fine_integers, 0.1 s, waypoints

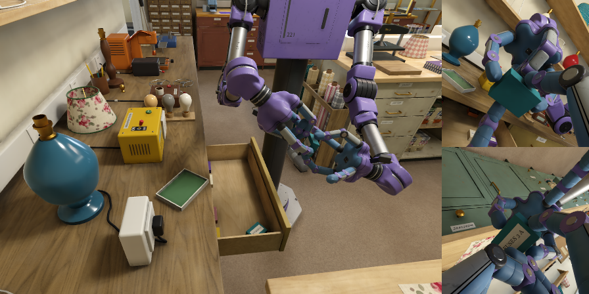R 621 -106 329, 21 75 -63, 15 62 77, 0, tips 0 34 115, 38 0 180, 0 -7 140, -38 0 180. L 626 -86 317, -16 -93 33, -3 34 94, 45, tips 0 32 179, 146 0 158, 0 -33 179, -146 0 158. Camera 1198 -380 736, -80 3 -60, 2 100 3
62052,-10617,32869,3374,27109,12798,0,0,3408,11473,3772,12,18028,1,-743,13964,-3769,-37,18015,62560,-8591,31725,12251,-1596,-746,4505,0,3158,17888,14581,0,15754,0,-3306,17912,-14583,0,15753

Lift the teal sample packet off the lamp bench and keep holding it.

62079,-10712,32928,3347,27125,12771,0,0,3325,11933,2612,-9,17635,1,-1237,13160,-2616,-9,17628,62569,-8543,31693,12251,-1589,-740,2689,0,2939,17906,14589,0,15746,0,-3016,17845,-14590,0,15745
